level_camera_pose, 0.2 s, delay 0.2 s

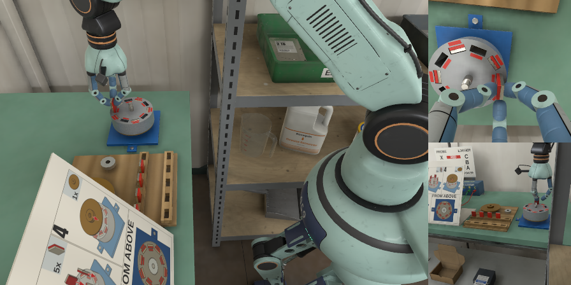R -236 493 618, -5 100 -3, -93 -4 36, 11, tips 0 -10 146, 8 6 147, -17 10 146. Base. Camera 584, 3 72 69, 100 -4 0
R441623404495600497407496536011t500500500i500500500m500500500 B500500500

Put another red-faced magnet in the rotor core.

R441625404495600497407496536000t500508496i491490493
